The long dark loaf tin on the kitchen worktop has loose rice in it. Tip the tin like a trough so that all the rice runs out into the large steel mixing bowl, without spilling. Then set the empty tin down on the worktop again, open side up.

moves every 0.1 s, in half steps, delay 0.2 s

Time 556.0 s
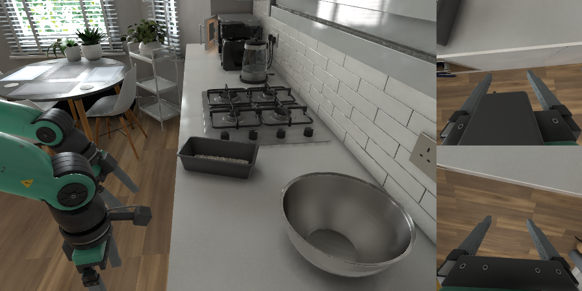C532 R452623321501600502518501402080e421512300 L447621374548588504509500400080e363539367

hold
B501502496
B504508485
B507517470
B511525455
B515532443
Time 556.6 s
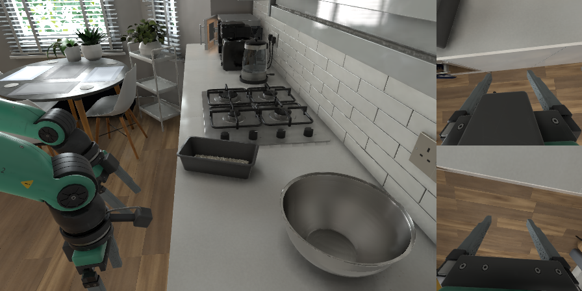C532 R452623320501600502515501401080e421512300 L449622374548588503506500400080e364539368

B518537433
B520541427
B521542424
B521541424
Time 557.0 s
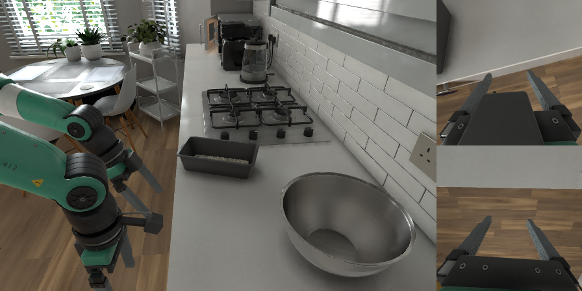C532 R457623320501600502498502400080e422512305 L463621373548588495489500401080e377539380

B520539428
B517535435
B514529446
B510522459
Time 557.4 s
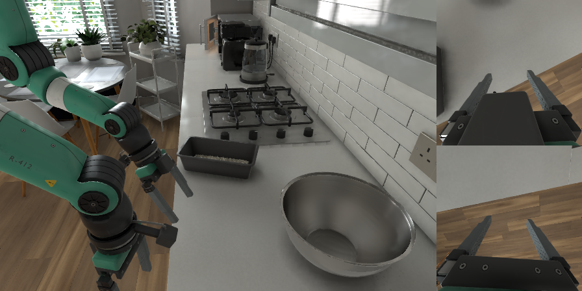C532 R464623318502600501475502403080e427512312 L482621369545588484467500406080e403539397

B507515474
B503507489
hold
hold
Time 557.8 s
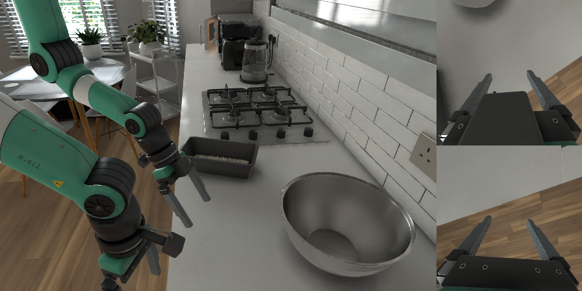C532 R467623317502600501467502406080e429512314 L489621366544588480458500409080e413539400

hold
hold
L497498512498492500500
L495496526498484500497
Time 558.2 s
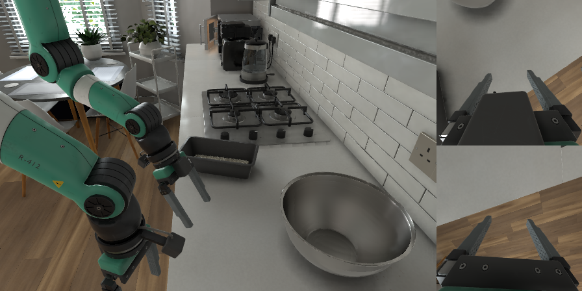C532 R466623317502600501467501406080e429512314 L488621365544588480459500409080e412539400

L492494541496472498500
L491492551494466497494
L488490559492460495500
L487490563492458495497
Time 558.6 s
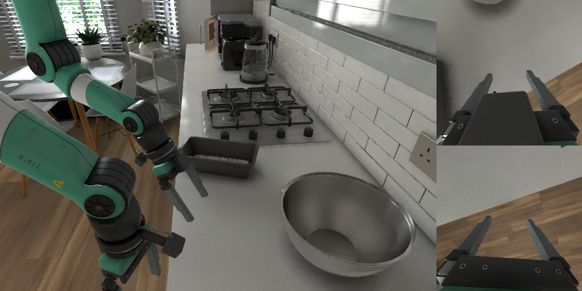C532 R466623317502600501467502406080e429512314 L487620372547587484472498404074e408539402

L485490565494458495500
L487488563494458495497
L485488563492458495500
L485488563492458495500
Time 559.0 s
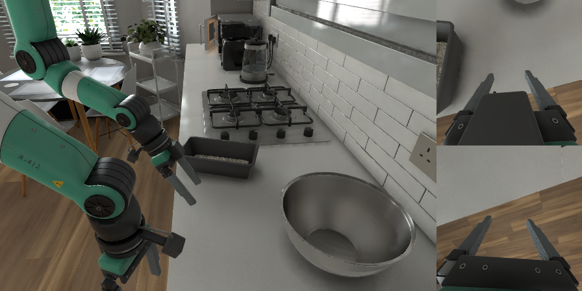C532 R466623317502600501467502406080e429512314 L485618383552585494498493400068e401538404

L483490565494458495500
L485488563494458495494
L483490563494456495500
L483490563494456495500
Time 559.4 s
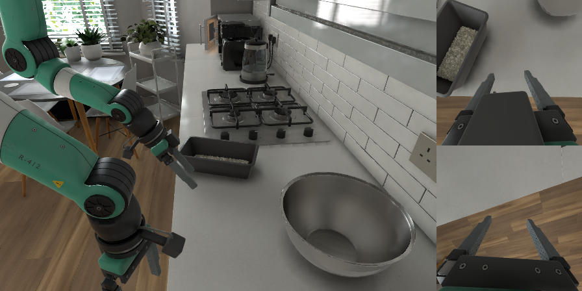C532 R466623317502600501467502406080e429512314 L483617394555584503521489403062e396537404

L481492562494458495500
L482492560494458495495
L480492560494458495500
L482492558495456493497
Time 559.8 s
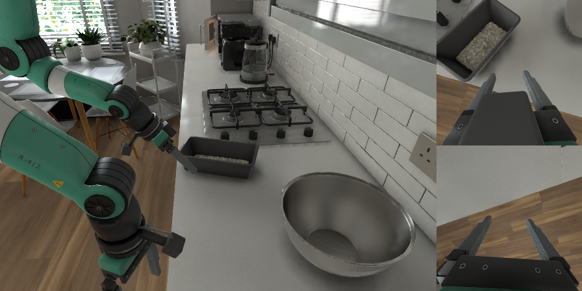C532 R466623317502600501467502406080e429512314 L479615406554583515549483415057e391536403

L480494558495458493500
L478496558497458494497
L478496558496458496500
L478496556497456494497
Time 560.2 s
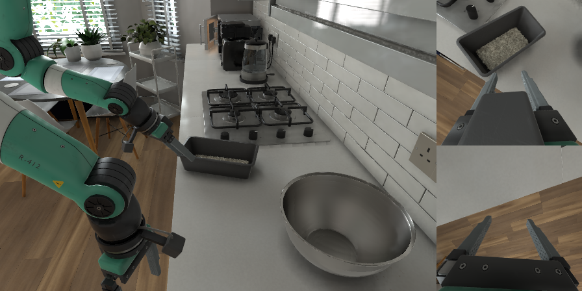C532 R466623317502600501467502406080e429512314 L475613417552581527570478432051e389535401

L478498554495456493500
L478500554495458493497
L478500554497460494500
L479500550497460494500
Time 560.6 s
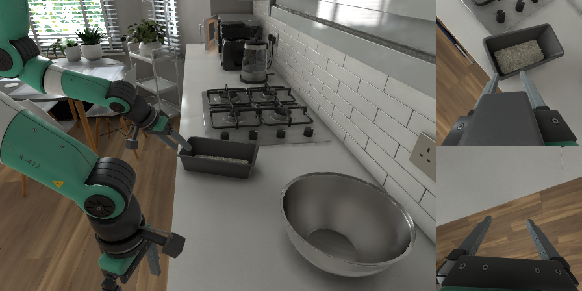C532 R466623317502600501467502406080e429512314 L472613426547581536583474451045e389535399

L480502540498466496500
L485502531498474498500
L492500519498486498500
L497500510
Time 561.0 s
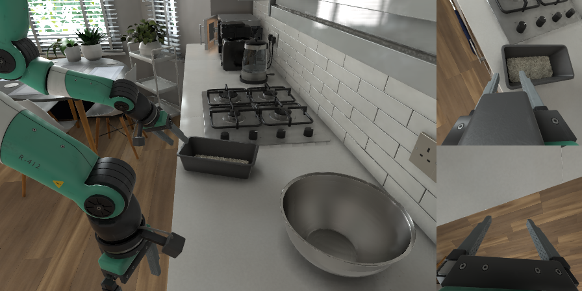C532 R466623317502600501467502406080e429512314 L468613435539580545592470474045e391536396

L500500502500498500500
hold
hold
L503514506
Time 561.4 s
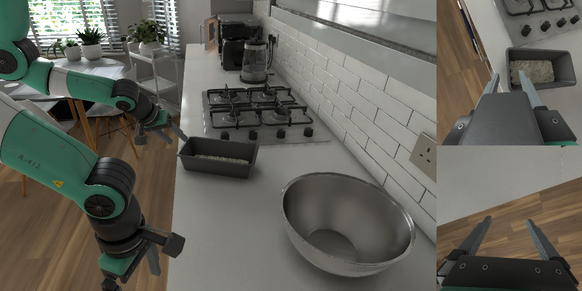C532 R466623317502600501467501406080e429512314 L468613436538580546592469477045e391536396

L507530513
L514542520
L516544522498500500500
L520542524
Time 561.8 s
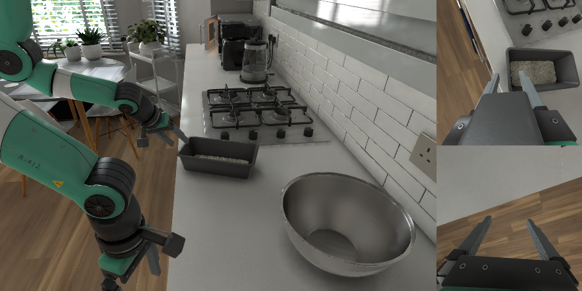C532 R466623317502600501467501406080e429512314 L469618438538580546592469477045e395537396

L520540522
L518538520
L516534520498500500483
L512530517
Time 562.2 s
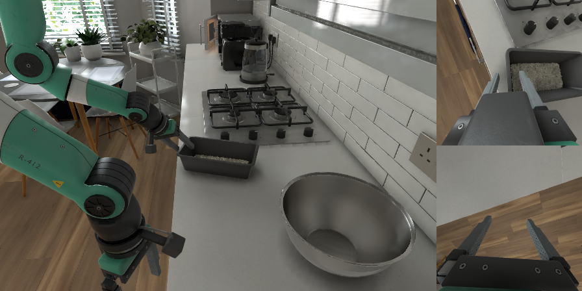C532 R466623317502600501467502406080e429512314 L472625442538580545592469477045e401538397

L511524513
L507514507
L504506502
hold
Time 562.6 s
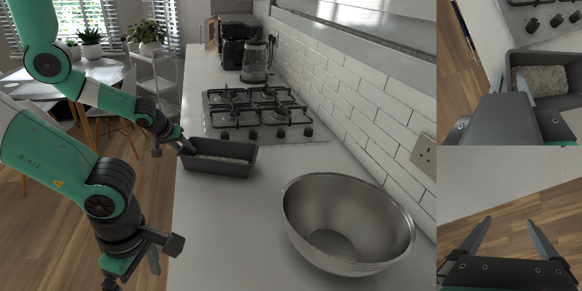C532 R466623317502600501467502406080e429512314 L475630445539581545592469477028e410539399

L500500500500500502472
L500500500
hold
hold
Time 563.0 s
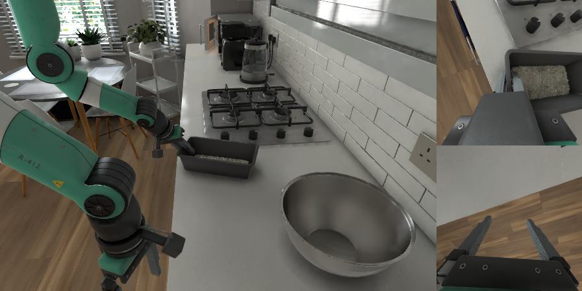C532 R466623317502600501467501406080e429512314 L475630445538581545592469477010e410539399

hold
hold
L502486500
L504468500502502498500
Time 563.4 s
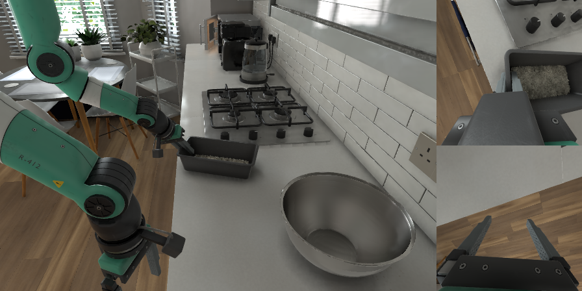C532 R466623317502600501467501406080e429512314 L475630445538581545592470477010e410539399

L512438499
L524414497505508494500
L545400495511516493500
L565402491515528492500
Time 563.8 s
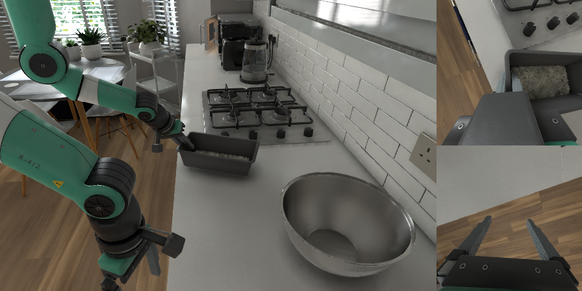C532 R466623317502600501467501406080e429512314 L475624445537581545593471476010e407539398

L584408487519534490500
L596414482519538490500
L605418477519536490500
L607420473517536492500
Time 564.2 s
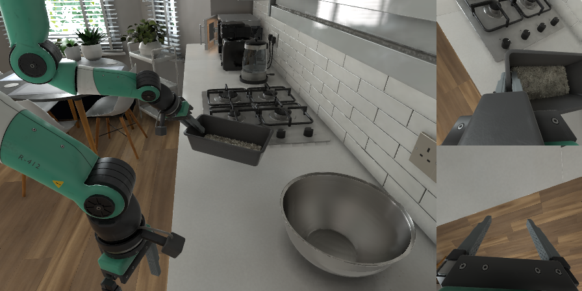C532 R466623317502600501467501406080e429512314 L487606443547575545586472457010e403538398

L606422469517534492500
L604424467517534494500
L604428463519534494500
L605428459521534496500
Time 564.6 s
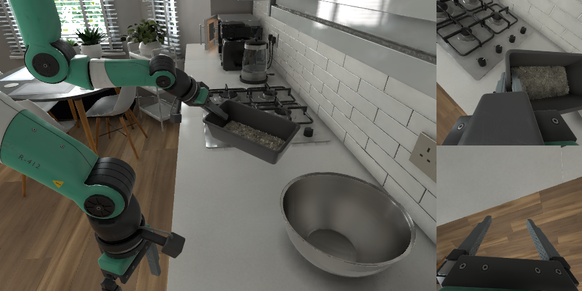C532 R466623317502600501467501406080e429512314 L509591437561568542571478433010e412539400

L603430455524532497500
L602434450526530499500
L600438448528530501500
L594440444528528501500
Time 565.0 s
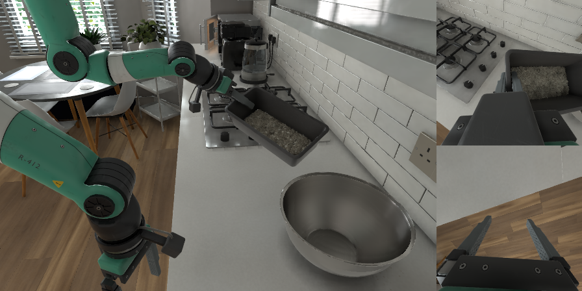C532 R466623317502600501467501406080e429512314 L528578429569561539555491417011e424538401

L587444441530528501500
L581448438532526501500
L573454439532524501500
L564458442532520501500
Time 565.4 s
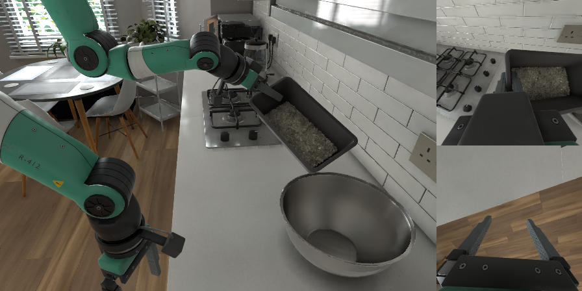C532 R466623317502600501467501406080e429512314 L544568418574554539540511409011e438535398

L548466449526518501500
L534474461520514500500
L519486476
hold
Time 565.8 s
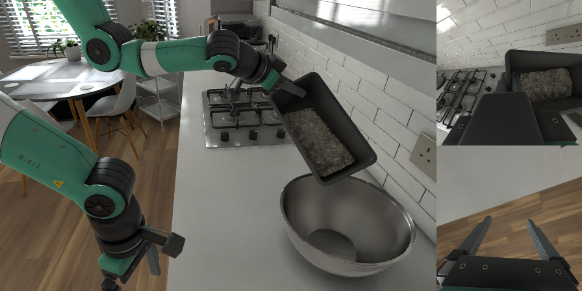C532 R466623317502600501467501406080e429512314 L554562408578548541529530409010e446531394

hold
hold
hold
hold
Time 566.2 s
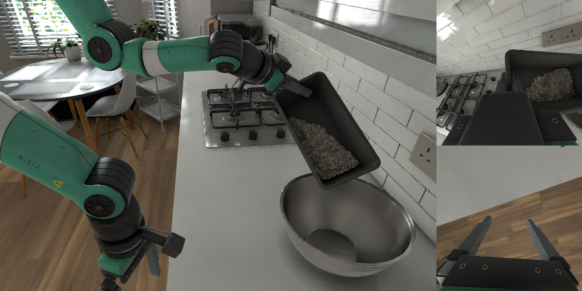C532 R466623317502600501467501406080e429512314 L554562407578547540528531409010e447530393

hold
hold
hold
hold
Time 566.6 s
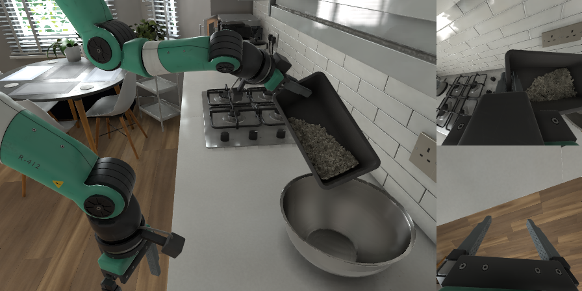C532 R466623317502600501467501406080e429512314 L554562407578547541528531409010e446531393

L500496500496500498500
hold
L504496496500502498500
L512490485508504499500
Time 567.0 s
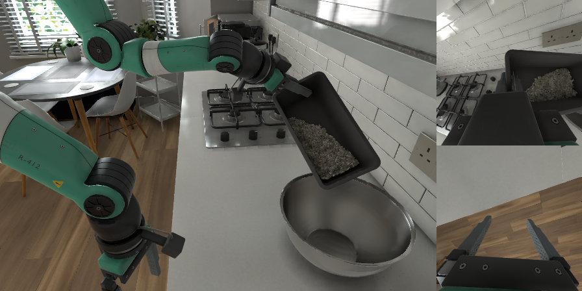C532 R466623317502600501467501406080e429512314 L554561407578547540528531409010e446531393

L521482470516510500500
L527474455524514501500
L530472447530518501500
L531468439534518502500
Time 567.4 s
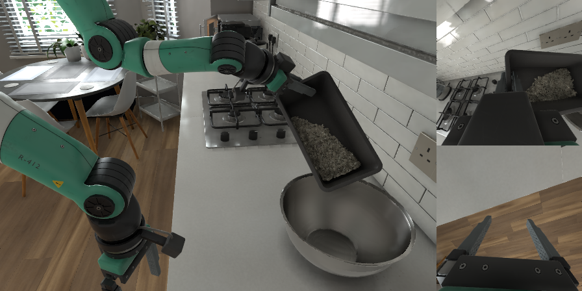C532 R466623317502600501467501406080e429512314 L557560404580544541525538411010e448530392

L527468438536520502500
L523470438534520500500
L516472439534520500500
L514472439532520497500
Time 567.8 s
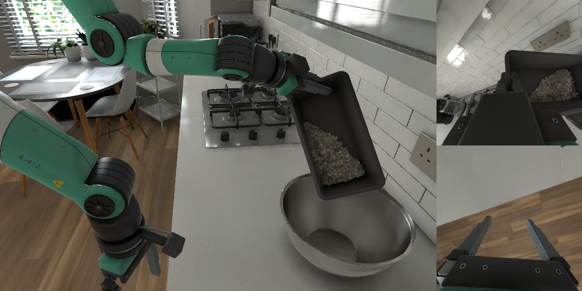C532 R466623317502600501467501406080e429512314 L562554393584536541514558420010e452526387

L510474441532518497500
L508476447531516495500
L505476452531514493500
L505476456531512489500
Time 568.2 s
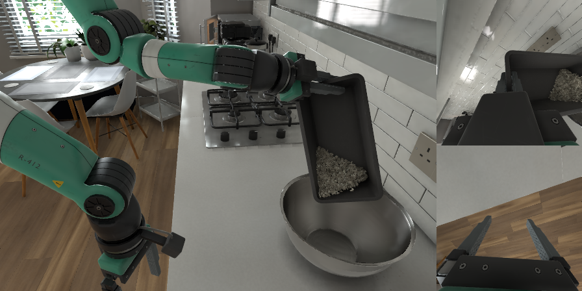C532 R466623317502600501467501406080e429512314 L564549381589525537506576435010e454524382

L502480460533510489500
L500480458533510487500
L500478458532510487500
L496478457532512485500
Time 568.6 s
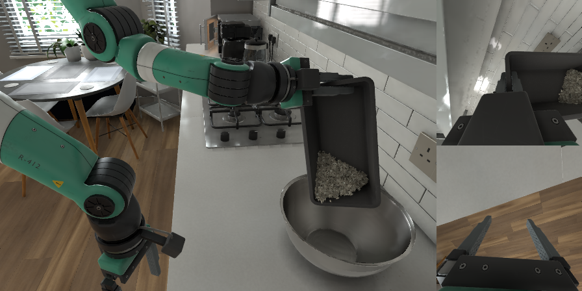C532 R466623317502600501467501406080e429512314 L564546373593512535507588452010e454522378

L495480455530514487500
L491482451530516487500
L489482449528518487500
L485484450528520487500
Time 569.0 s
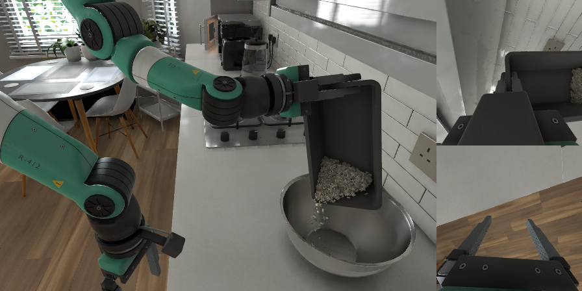C532 R466623317502600501467501406080e429512314 L563542365596497527512594469010e455521375

L481488450526522487500
L479490452524522486500
L477490455524522484500
L472490459524522484500
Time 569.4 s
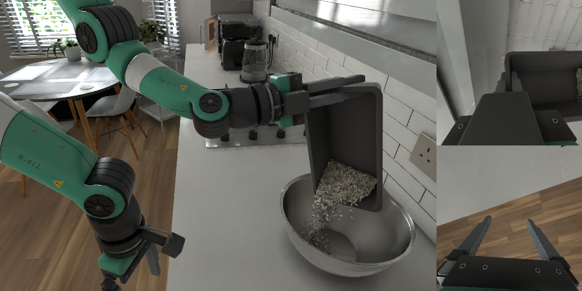C532 R466623317502600501467501406080e429512314 L560540356598485513517597483010e452523376

L468494462524522482500
L467496466522522482500
L469498473518520482500
L472498479516518486500
